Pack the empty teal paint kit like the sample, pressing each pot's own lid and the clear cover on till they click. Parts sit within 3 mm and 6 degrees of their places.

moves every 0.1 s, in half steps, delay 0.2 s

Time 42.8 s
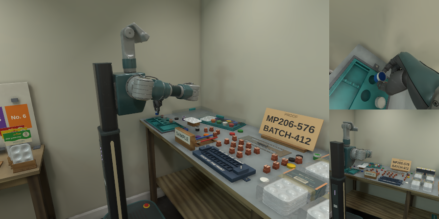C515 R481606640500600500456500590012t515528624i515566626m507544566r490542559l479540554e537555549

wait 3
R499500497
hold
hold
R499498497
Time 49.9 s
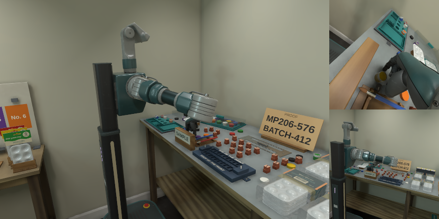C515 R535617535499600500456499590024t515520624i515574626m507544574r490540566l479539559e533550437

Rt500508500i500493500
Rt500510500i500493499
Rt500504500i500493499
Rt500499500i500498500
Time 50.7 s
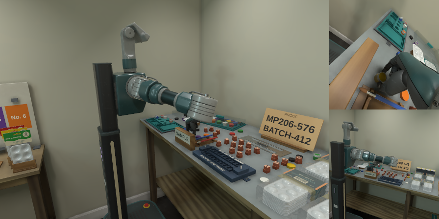C515 R535617535499600500456499590014t515526624i515566625m507544573r490540565l479539559e533549437

R479440539500510500500m500500497r500500497
R462444570498520499500i501494499m500500497l500501498
R448462599498526499500m500500497r499501498
R445480611500530500500e565514591
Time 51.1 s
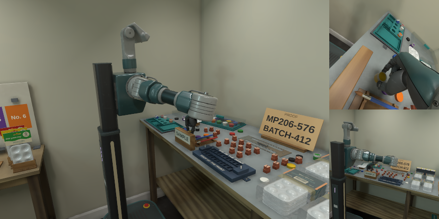C515 R532607540499600500460499592013t515527624i515566626m507544569r491540561l479540555e536548441

R440492616500532500500
R438498615501534498500
R438500615503534499500
R438500615503534499500
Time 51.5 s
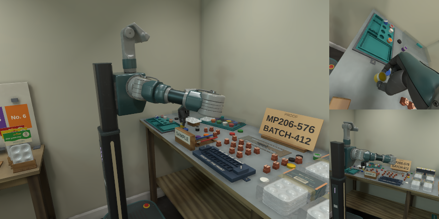C515 R521604562499600499479501598013t515527624i515566626m507544567r490541560l478540554e550553464

R440498616500532500500
R440498616500532500500
R438500615501532498500e491530662
R437500614503532499500e475524659
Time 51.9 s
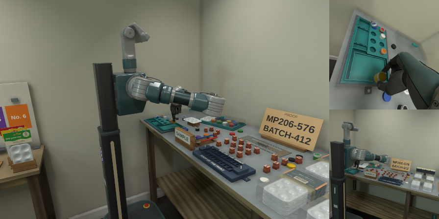C515 R508603585499600500502500600013t515527624i515566626m507544567r490541560l478540554e554562496

R438500615503532499500e460518654
R439500613500532500500e448516646
R443502606500530500500e440512631
R447504597501526498500e438506612
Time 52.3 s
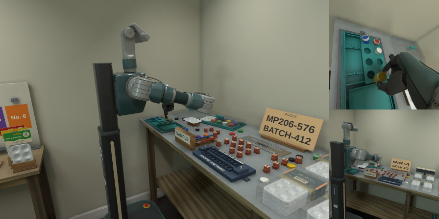C515 R496604608499600500524500597013t515527624i515566626m507544567r490541560l478540554e546566528

R457506575501518498500
R471506551
R486506524502504501500
hold
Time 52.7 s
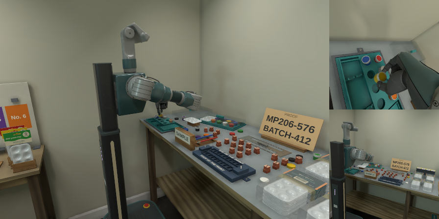C515 R486605626499600499540501592013t515527624i515566626m507544567r490541560l478540554e535567546

hold
R499498497
hold
hold
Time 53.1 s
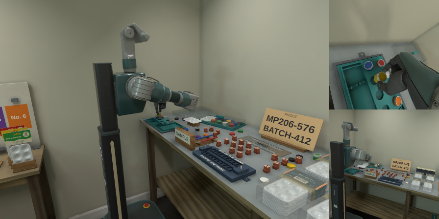C515 R485605628499600500541500591013t515527624i515566626m507544567r490541560l478540554e534567547

hold
R501498498
hold
R499500497
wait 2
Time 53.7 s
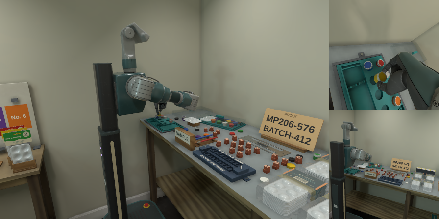C515 R485605628499600500540500591013t515527624i515566626m507544567r490541560l478540554e535567546

R501520498
R501538498
R501542498
R499532497
R498526499
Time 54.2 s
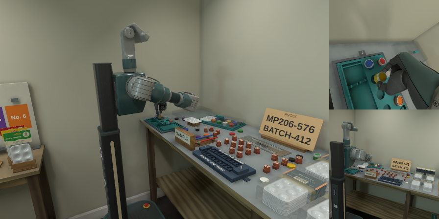C515 R486610628499600500540500591013t515527624i515566626m507544567r490541560l478540554e534570545

R498522499
hold
hold
hold
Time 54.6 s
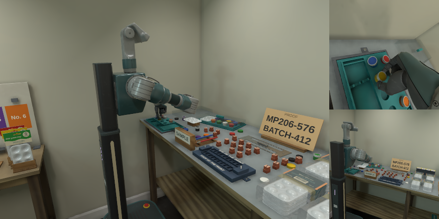C515 R486615628499600500540500591012t516528624i515566626m507544567r490541560l478540554e534573544

R498500499t500504499i500495499r500501499l500500499
Rt500501500i500498500r500500499l500500499
Rt500499500i500501500r500499500l500500501
Rt500499500i500501500r500500501l500500501
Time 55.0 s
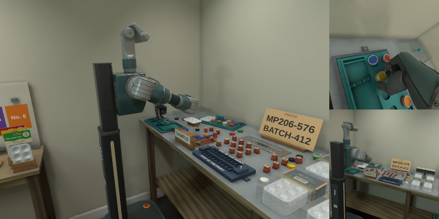C515 R486615628499600500540500591013t516527625i515567626m507544567r490542559l478540554e534573544

Rt500498500i500502500
Rt500498500i500502500
Rt500495500i500506500m500500501r500500501l501500501
Rt500493500i500507500m500500504r500499503l501499502
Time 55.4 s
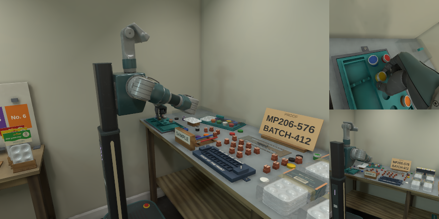C515 R486615628499600500540500591016t515525625i515569626m507544567r490541560l478540555e534573544

Rt500495500i500505499m499500506r500498503l501499503
Rr500499503l501499503
Rm500500503r500500502l500500502
Ri500499500m500500502r500500502l500500502
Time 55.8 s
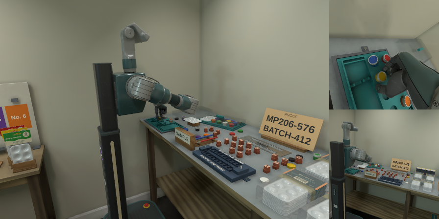C515 R486615628499600500540500591025t515519625i515575625m506544572r490540564l479539558e534573544

R498496499i500499500r500500502
R498476499
R497456501499496497500e506472510
R492444507496480489500e505454522
R483446516493464481500e501444531
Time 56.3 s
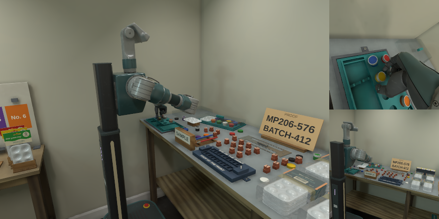C515 R486612628499600500540500591025t515519625i515575625m506544574r490540566l479539560e534570545

R471464533494452475500e490446540
R461484544495446473500
R461500544497452474500
R470504535499464479500e475494528
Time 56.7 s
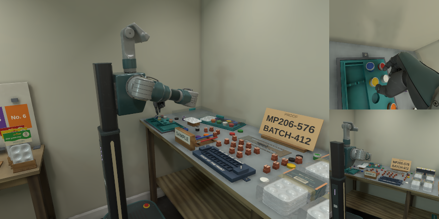C515 R482604632513599499515499599025t515519625i515575625m506544574r490540566l479539560e532560553

R482504518501480489500e485506513
hold
hold
hold
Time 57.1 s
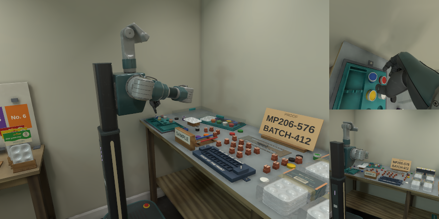C515 R478604639525597502493500600025t515519625i515575625m506544574r490540566l479539560e529559556

hold
hold
R498516499e495526496
R499532497e489550490
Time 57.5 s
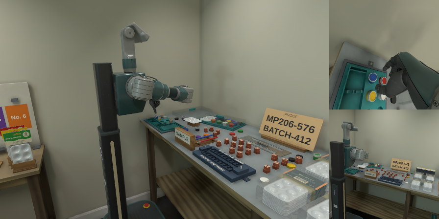C515 R478604639525597502493500600025t515519625i515575625m506544574r490540566l479539560e529559556

R501540498e486560487
R501536498501498498500e485556486
R498530499e487542489
R496522498e494520495
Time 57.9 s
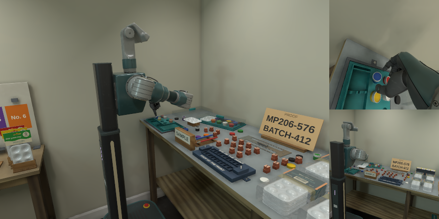C515 R478611639525597502493500600025t515519625i515575625m506544574r490540566l479539560e527570554

R498512499
hold
hold
hold
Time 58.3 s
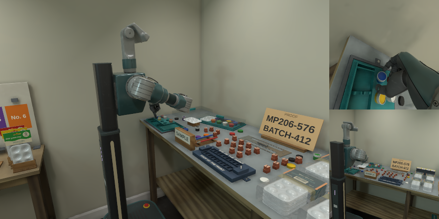C515 R478614639525597503492499600025t515519625i515575625m506544574r490540566l479539560e526572553

Rt500506500i500495500
Rt500512500i500489500
Rt500505500i500494500
Rt500506499i500495499m500500499r500501499l500500499
Rt500506498i500495498m500500497r500500497l501500497
Ri500495499
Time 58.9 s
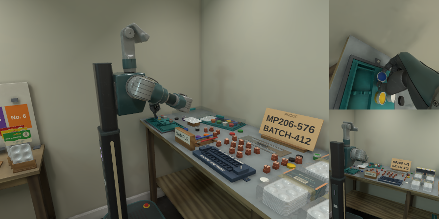C515 R478614639525597503492499600014t515526625i515568625m506544574r490540566l479539560e526572553

R499488497m500500497r500500497l501500497
R499466497i501495499m500500497r500500497
R500456500499506511500m500500497l500501498
R502464501500516529500m500500497r500501498e509500491
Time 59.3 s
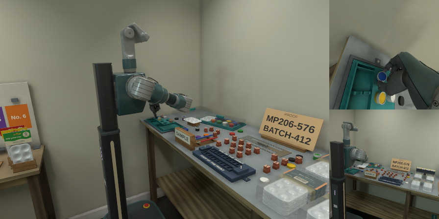C515 R478613638525597503492499600012t515528624i515567625m506544570r490540562l479539556e526571553

R509478500500524547500e525498476
R514482498503530559500e542488463
R519486498507532563500r500501498l500500499e549484453
R521494497511530561500e548490445
